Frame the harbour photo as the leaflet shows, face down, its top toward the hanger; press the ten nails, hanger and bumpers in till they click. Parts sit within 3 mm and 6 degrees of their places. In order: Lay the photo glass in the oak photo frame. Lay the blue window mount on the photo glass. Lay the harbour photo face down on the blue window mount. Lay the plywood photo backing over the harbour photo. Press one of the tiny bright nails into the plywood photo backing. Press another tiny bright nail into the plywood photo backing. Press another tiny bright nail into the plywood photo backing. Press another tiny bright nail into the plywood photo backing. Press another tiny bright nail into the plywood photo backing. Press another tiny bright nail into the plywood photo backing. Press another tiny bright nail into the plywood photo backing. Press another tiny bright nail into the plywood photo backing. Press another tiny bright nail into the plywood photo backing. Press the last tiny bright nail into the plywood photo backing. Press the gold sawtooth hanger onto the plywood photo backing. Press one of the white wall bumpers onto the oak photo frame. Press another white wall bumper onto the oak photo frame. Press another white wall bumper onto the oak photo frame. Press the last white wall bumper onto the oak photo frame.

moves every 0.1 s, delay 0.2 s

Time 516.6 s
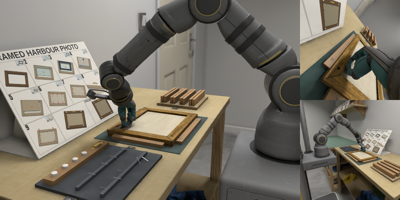C516 R482585470500600500542500591000t515533591i516543591m505537554e534493424

R501490499t500498500i500502500
R500483493t500495500i499507500m500500502
R498480483500501500500m500501503
R494482464500503500500m500500505
R490486446500504500500m500500505
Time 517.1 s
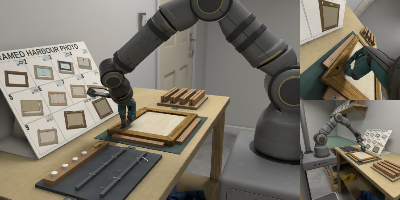C516 R482582469500600500542500591001t515530591i516548591m505537555e536491424

R487492427500505500500m500500502
R485496413500506499500m500500502
R484498405500507499500
R483499401500507499500
R483500402500507500500m500500501
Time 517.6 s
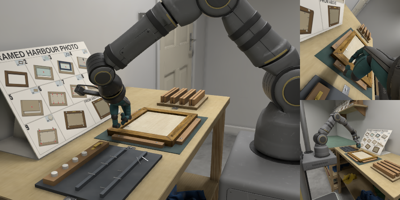C516 R477578444500600500547500588005t515527591i515552591m505537560e534491414

R484501404500506500500m500500501
R486502414499506500500
R489504428499505500500m500500501e483529474
R493507449
R496509469
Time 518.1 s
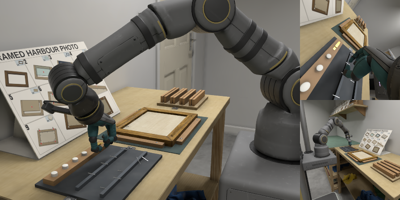C516 R470578406500600501555499584005t515527591i515552591m505537561e526501400

R498510485500501500500
R499508494
R499505499
hold
R500501501
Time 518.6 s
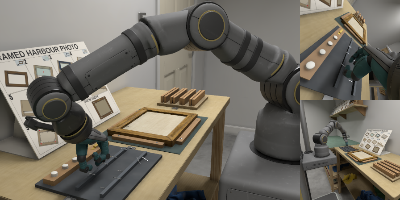C516 R468581395501600501557499582005t515527591i515552591m505537562e524506397

hold
hold
R500501501
R500503501499500500500
R500505502
R501507502
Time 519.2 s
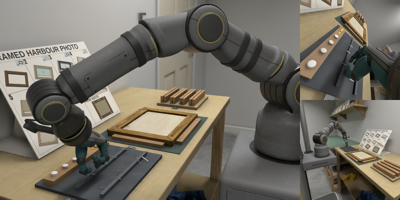C516 R468582395500600500557499582005t515527591i515552591m505537562e524507397

R501507502
R501506501
hold
R500502501
hold
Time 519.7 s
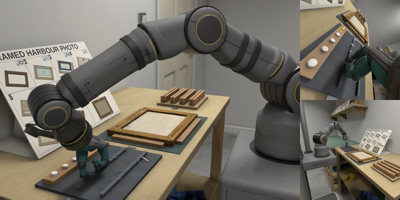C516 R468585395501600500557500582005t515527591i515552591m505537562e523507397

Rt500505500i501495501
hold
hold
R500501501499499500500t500503500i500495500
Rt500503500i500495500
Rt500503500
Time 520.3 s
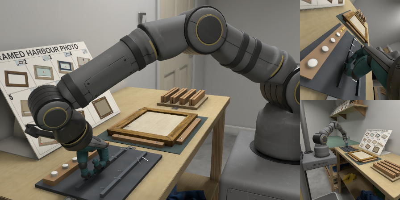C516 R468585395500600500557500582000t515532591i516546592m505537562e523507397

Rt500504500
R500501500t500501498i500499499
Rt501503497i501497498m500499498
Rm500500497
Ri501496498
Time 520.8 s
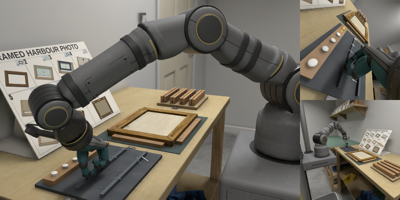C516 R468585395500600499556500583000t515533590i516544591m505537562e523507397

Rm500500497
hold
Ri500497499m500500497
hold
hold
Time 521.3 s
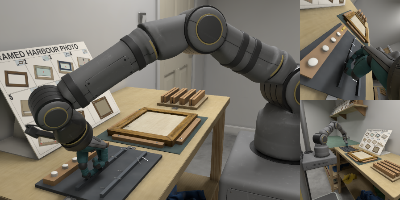C516 R468585395500600499556500583000t515533590i517543591m505537557e523507397

R500497501m500500498
R500494501
R501489502
R502485505
R504485514t500504498
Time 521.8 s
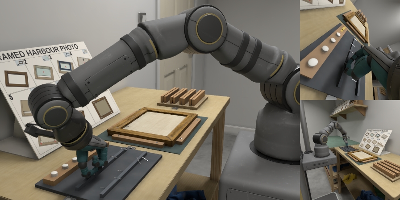C516 R468584395500600499556501583000t515533590i516542591m506537555e524507397

R507487525500499500500
R510491540500498500500
R513494553500497500500
R516497563500497500500
R518498569500496500500
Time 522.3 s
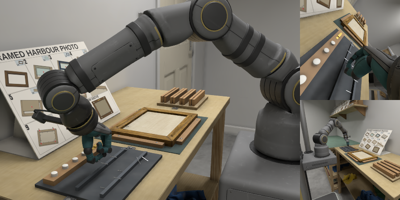C516 R471579405500600499555501584000t515533590i516542591m506537554e527499402

R519499571500496499500
R519499572500496499500e516482527
R519499572500496499500
R519499572500496500500
R519499572500496500500
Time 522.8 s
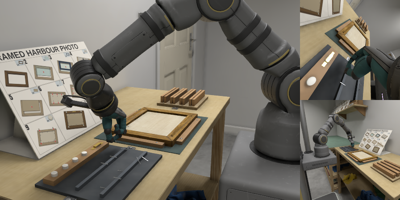C516 R479579433501600499550501586000t515533590i516543591m506537554e534491412

R519500571500497500500
R518500571500497499500
R518500571500496499500
R518500570500496500500
R518500567500496500500
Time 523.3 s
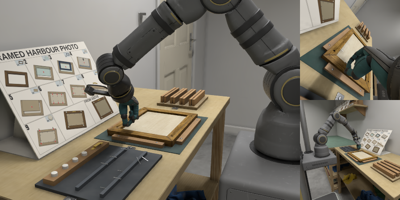C516 R486579462502600498546501589000t514533590i516543591m506537554e538488421

R515503557
R512507545501498500500
R507511529
R505514517
R502514508500499500500
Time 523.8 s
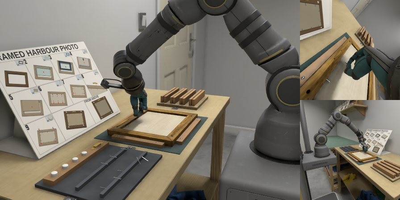C516 R492581483502600498542501591000t514533590i516543591m506537554e539489428

R501512503
R500508501
R500504500
hold
hold
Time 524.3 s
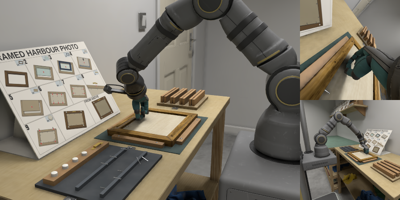C516 R493585485502600499542501591000t514533590i516543591m506537554e537491429

hold
hold
R500500500
hold
hold
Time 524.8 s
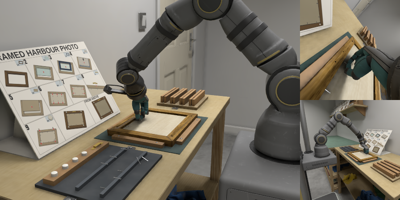C516 R492585485502600499542501591000t514533590i516542591m506537554e537491429

R498501500
R496501501501500500500
R495501501
R495501502
R495501502500500501500
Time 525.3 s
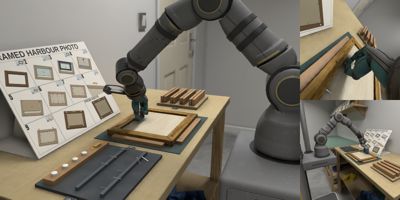C516 R492585485502600499542500591000t514533590i516542591m506537554e537491429

R494501502
R494501502501500502500
R493501502
hold
R495501502
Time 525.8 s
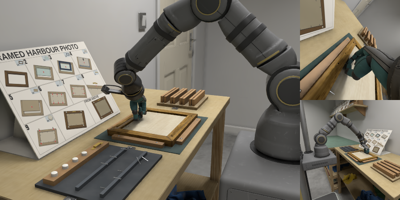C516 R490585485501600500542500591000t513533590i516542591m506537554e536492429

hold
hold
hold
R499500501
hold
hold
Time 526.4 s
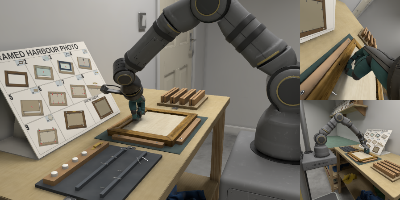C516 R489585486500600500542500591000t513533590i516542591m506537554e536492429

hold
R500500501
hold
hold
hold
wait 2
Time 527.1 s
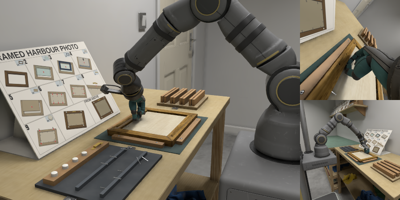C516 R490585486500600500542500591000t513533590i516542591m506537554e536492429

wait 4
Rt502501499i500502500m500500502
Rt502498500i499506501m500500504
Rt502496500i499507501m500500507
Ri499506501
Rm500500504
hold
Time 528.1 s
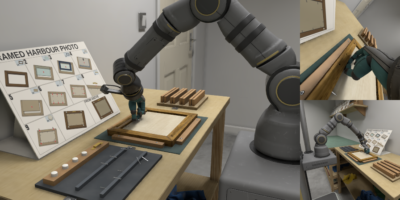C516 R489585486500600500542500591000t515530590i515548591m506537560e536492429

hold
R501500500
R502500499
R504501498
R505501498
R506501498
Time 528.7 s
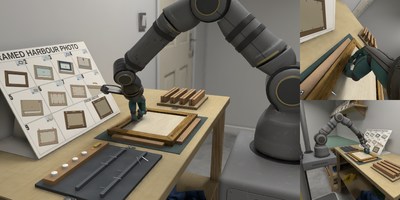C516 R490585485500600500542500591002t515529590i515550592m506537562e536492429

R507500498499500500500
R506500498
hold
hold
R501500500
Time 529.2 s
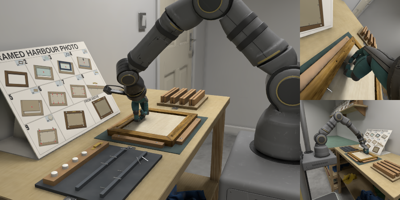C516 R492586484500600500542500591002t515529590i515550591m506537562e537491428

Rt500506500i500495500
hold
hold
Rt500504500i501496500
R499500501t500499500i500499500
R497500502t500501499i500498499m500500499
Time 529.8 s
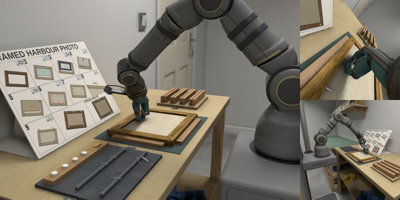C516 R492586484500600500542500591000t515534591i516545592m506537562e538490428

R495501503t500502498i500497498m500500497
R493501503t501504498i501496498
R492500504m500500497
R491500504t502505497i501495498m500500497
R501500500t502505497
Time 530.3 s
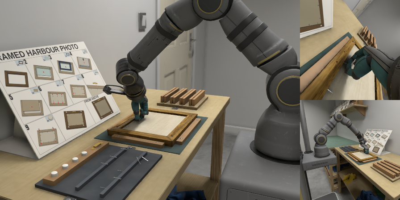C516 R491586485500600500542500591000t513534590i516544591m506537559e537491429

Rm500500497
R506500498t502507496i501495497
hold
Rt500504498i500496498m500500498
hold
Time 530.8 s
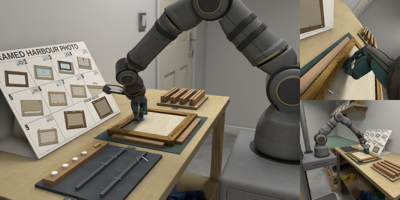C516 R491586485500600500542500591000t515534590i517544591m506537555e537491429

Rt500502499i500498499m499500500
Rt501501500i501499500m500500501
Rt501499500i501501500
Rt500498500i500502500
R500500500t500497500i500503500
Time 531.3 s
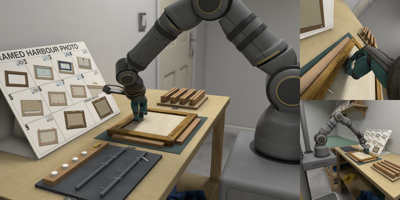C516 R491586485500600500542500591000t515534590i517544591m505537555e537491429

Rt500497500i500503500
R500500500t500496500i500504500
Rt500498500i500504500
Ri500502500
hold
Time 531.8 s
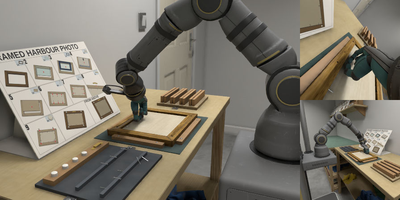C516 R491586485500600500542500591000t515530590i517548591m506537555e537491429

hold
R502500499
R504499498
R505499498
R504499498501500500500
R503499499m500500502
Ri499501500m500500505
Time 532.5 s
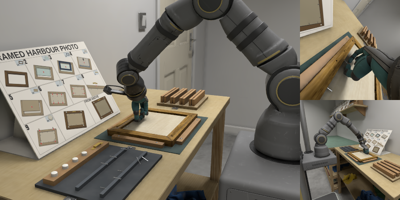C516 R492586484500600500542500591001t515530590i517549591m506537555e538490428

hold
Rt500504500i499497501m499500505
Rt500505500i500496501
Ri500496500m500500502
Rt500504500i500495499
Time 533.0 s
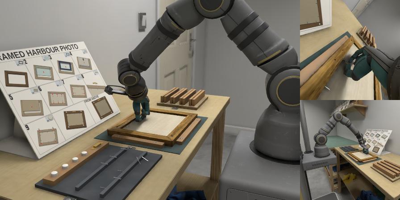C516 R493585484500600500542500591000t515531590i516548592m505537561e538490428

R499500501t500503500
R497500501t500500499i500498499
R495500502t501502499i501497499m500500498
R494500503t501505497i501494497m500500497
R493500504t501507496i501493496
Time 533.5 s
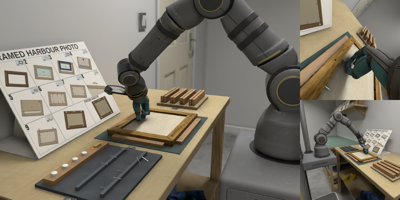C516 R492585484500600500542500591000t515534590i516544592m506537562e537491428

R493499504m500500497
R492499504
R500500500m500500497
hold
Rm500500497
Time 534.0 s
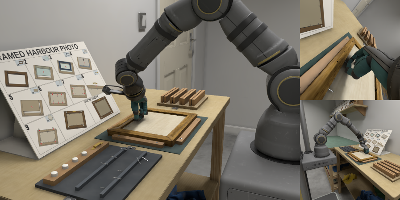C516 R491585485501600500542499591000t514535590i516544592m506537558e536492428

R500500501
Rm500500498
Rm500501498
hold
R501499500
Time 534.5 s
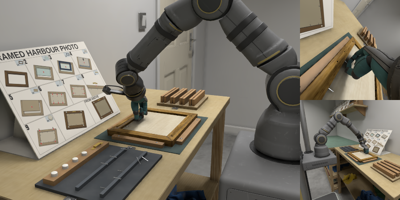C516 R491585484500600500542500591000t515535590i516544592m506537554e537491428

R502498500t501506497
R502494500t501502498i501498498m500500502
R501488498t500496500i499505500m500500504
R500483491t500492501i499508500m499499509
R498480478500501500500m500499507
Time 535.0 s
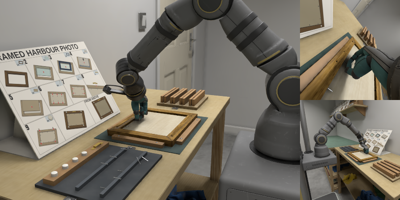C516 R492584484500600500542500591000t515535589i516544591m506538554e538490428

R496483459500502500500m500499504
R495488439499504500500m500500502
R493493421499505500500
R493497408499506499500
R492499401500506499500
